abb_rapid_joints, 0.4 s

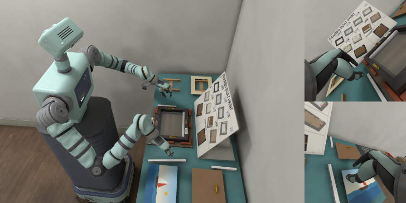R joints 38 27 -21 109 44 -129 121, 550 -225 113, 26 7 -96, 71 -70 14, 17, tips 13 18 105, 13 60 105, 5 37 63. L joints 29 43 -26 120 43 -83 69, 518 183 102, 29 -10 -95, -95 10 -30, 12, tips 12 -22 105, 13 -57 105, 6 -36 62. Torso joints 282. Base. Camera 583 -790 1017, -12 70 -70, 99 12 -4
T_ROB_R: MoveAbsJ [37.8,27.0,-21.3,108.7,44.2,-128.7,120.6], vmax, fine, tool0;
T_ROB_R: g_MoveTo 17.3;
T_ROB_R: Set_thumb [12.9,18.3,104.6];
T_ROB_R: Set_index [13.1,59.9,105.5];
T_ROB_R: Set_middle [5.2,36.5,62.5];
T_ROB_L: MoveAbsJ [29.5,42.7,-26.3,120.0,43.0,-83.3,69.1], vmax, fine, tool0;
T_ROB_L: g_MoveTo 12.1;
T_ROB_L: Set_thumb [12.4,-21.9,104.6];
T_ROB_L: Set_index [12.8,-56.8,105.5];
T_ROB_L: Set_middle [5.7,-36.4,61.9];
Set_torso [281.5];
Set_base [0.0,0.0,0.0];

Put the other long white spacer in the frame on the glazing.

T_ROB_R: MoveAbsJ [35.6,16.3,-19.6,102.5,34.3,-135.1,137.3], vmax, fine, tool0;
T_ROB_R: g_MoveTo 2.4;
T_ROB_R: Set_thumb [14.0,32.2,101.6];
T_ROB_R: Set_index [15.1,44.4,101.6];
T_ROB_R: Set_middle [5.2,36.5,60.5];
T_ROB_L: MoveAbsJ [26.2,46.2,-25.3,122.5,40.3,-79.9,66.4], vmax, fine, tool0;
T_ROB_L: g_MoveTo 11.9;
T_ROB_L: Set_thumb [12.4,-21.8,104.6];
T_ROB_L: Set_index [12.1,-56.8,105.7];
T_ROB_L: Set_middle [5.7,-36.4,61.5];
Set_base [0.1,0.2,0.0];
